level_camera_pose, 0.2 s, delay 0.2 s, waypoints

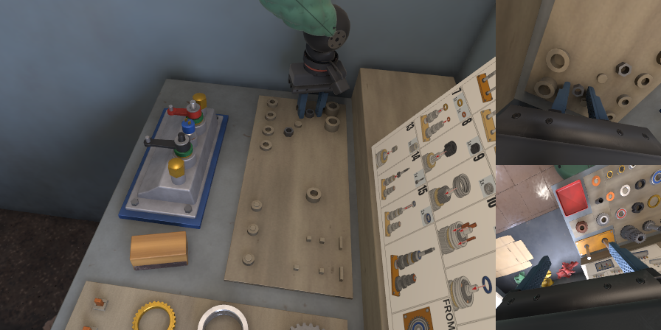R -131 201 -333, 0 100 0, 26 0 97, 110. L 158 588 672, 0 100 0, -99 0 -14, 31. Base. Camera 601, 2 76 65, 100 -2 0
R467550167500600500526500597110 L540647418500600500401500486031 B500500500

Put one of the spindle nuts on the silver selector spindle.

L540647418500600500401500486000
